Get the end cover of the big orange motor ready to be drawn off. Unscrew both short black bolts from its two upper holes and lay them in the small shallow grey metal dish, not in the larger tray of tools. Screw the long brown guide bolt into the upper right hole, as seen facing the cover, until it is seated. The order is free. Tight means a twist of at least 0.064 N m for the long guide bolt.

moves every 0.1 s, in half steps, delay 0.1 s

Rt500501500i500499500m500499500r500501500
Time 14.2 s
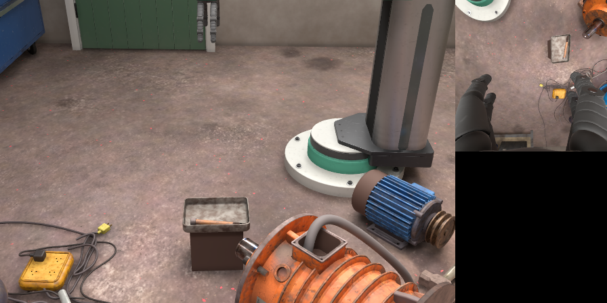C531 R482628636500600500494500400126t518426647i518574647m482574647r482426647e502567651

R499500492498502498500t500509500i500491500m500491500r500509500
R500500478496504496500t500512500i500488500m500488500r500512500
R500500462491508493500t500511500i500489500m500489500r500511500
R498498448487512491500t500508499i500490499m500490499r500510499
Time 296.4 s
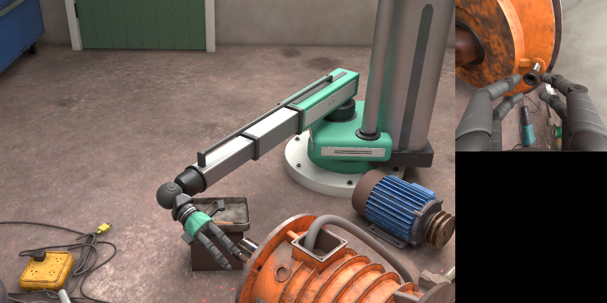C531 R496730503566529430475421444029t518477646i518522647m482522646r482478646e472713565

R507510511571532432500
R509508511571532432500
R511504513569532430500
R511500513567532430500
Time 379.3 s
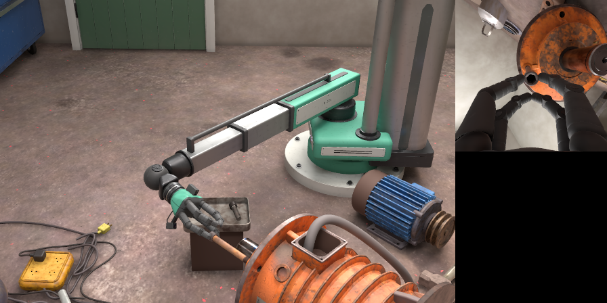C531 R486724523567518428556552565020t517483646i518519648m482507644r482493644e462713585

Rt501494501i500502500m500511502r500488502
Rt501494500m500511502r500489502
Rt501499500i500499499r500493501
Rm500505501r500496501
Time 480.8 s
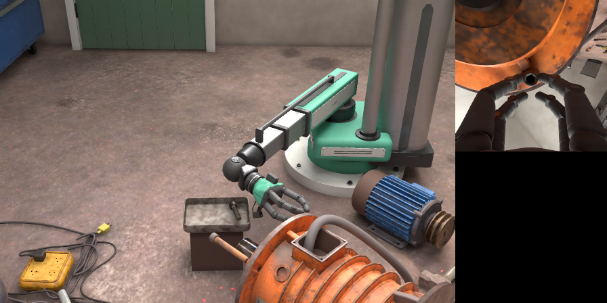C531 R542721534568513428566531568021t518482647i518519647m482514646r482487647e514713599

Rt500511496i500485495m500488495r500512494
Rt500520491i500473488m500476487r500524486
Rt500525487i500466481m500469481r500531480
R500500500497500506500i500467482m500475484r500525484
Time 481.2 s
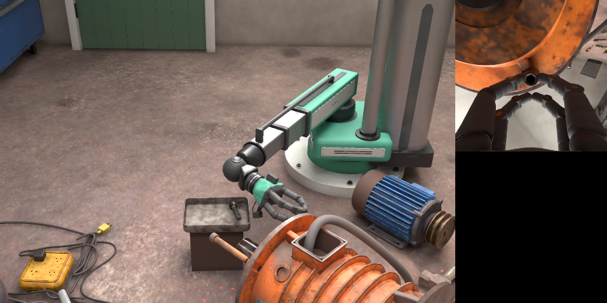C531 R542721534568513428566531568017t518483646i518516646m482506644r482495643e514713599

R505504506470494536500t500525488i500467482m500475485r500525485
R507508509441488565500t500524488
R507512511430484578500
R507514509431482582500
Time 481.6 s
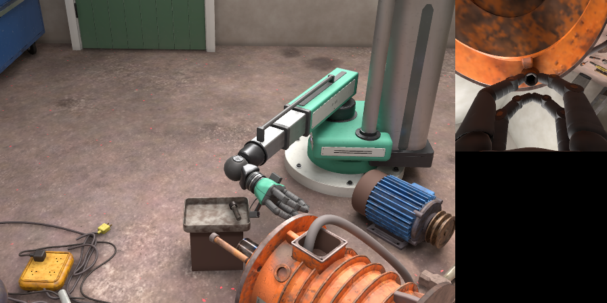C531 R543722535568514428551561560016t518484646i518516646m482506643r482496643e516713600

R505514508431480584500
R501516506431480586500
R498518504433478586500t500523489i500465480
R496518502433476584500
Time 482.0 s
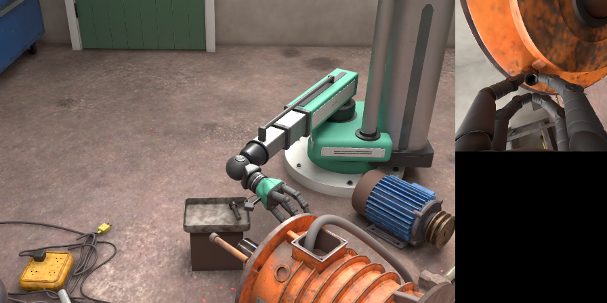C531 R544725536567519428492598519016t519485645i518517647m482506643r482496643e517713601

R492518499433474584500
R490516497436476578500t499517493i500471486m500481489r500519489
R491510495459484549500t499506498i500490496m500493497r500507497
Rt499500500i500501500m500501500r500499500
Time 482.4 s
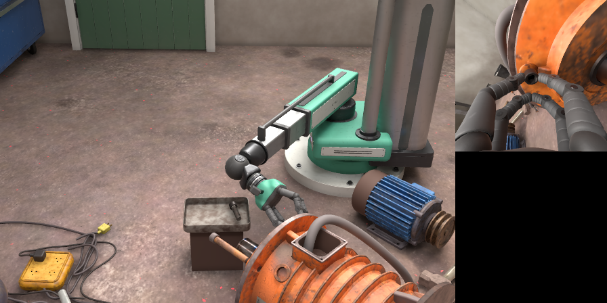C531 R542728537566525429438572467016t520485646i518517647m482506643r482496643e516713601

Rt499499499i500503500m500502500r500498500
Rt500498499i500504500m500503500r500497500
R500502496500500500500t500497499i500506499m500503500r500496500
Rt500495500i500507499m500510501r500489501
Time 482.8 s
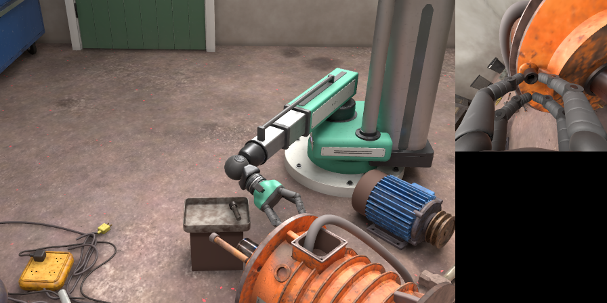C531 R542729537566526429434564461020t519482646i518517647m482509644r482493643e516713601

Rt499494501i500509499m500511502r500488502
Rt499497501i500510500m500510502r500489502
Rt499500501i500510501m500506502r500493502
R502498496505500491500i500510501
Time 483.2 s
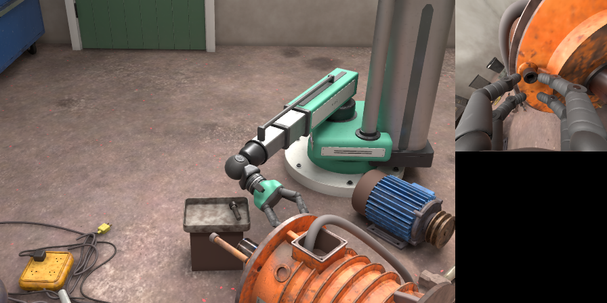C531 R542729537565526429433563461026t519476646i518518645m482519645r482482645e516713601

R502494500530510462500i500511502m500502501
R504490504557520433500i500511502
R506486503567524418500i500512503
R506484499571524414500i500511503r500499500
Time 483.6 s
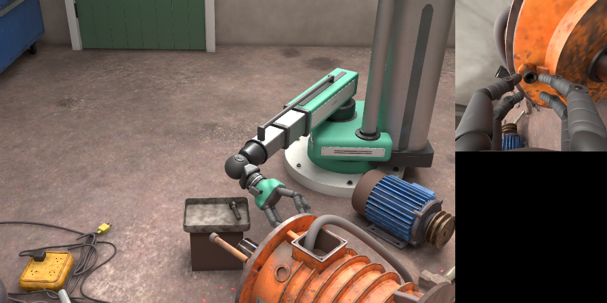C531 R542728537566524429450584482027t518477647i518521645m482522647r482479646e516713602

R504484496571522414500
R499484494569522416500i500495500
R497484494569520418500i500492499
R495486492569518416500i500492499
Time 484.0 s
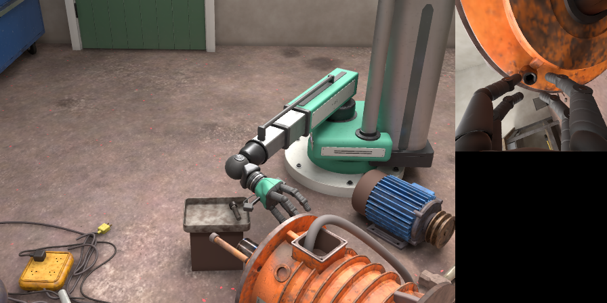C531 R543724537567518428512593535037t518477647i518531648m482522647r482478646e516713601

R493488489571516418500i500495499
R494492485566514424500t500504500i500495500m500496500r500503501
R497496490541510453500t500505500i500495500m500495500r500504501
Rt500505500i500495500m500495500r500504500
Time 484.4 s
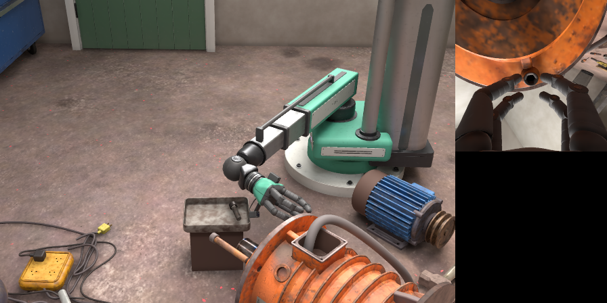C531 R542721534568514428562540567028t518478647i518522647m482521647r482478646e514713599

R500502500502500498500t500505500i500494500m500495500r500505500
Rt501500500i500494500m500495500r500506500
R500502500500500500500i500499500m500495500
Rt500499500i500500499m500495500r500506500
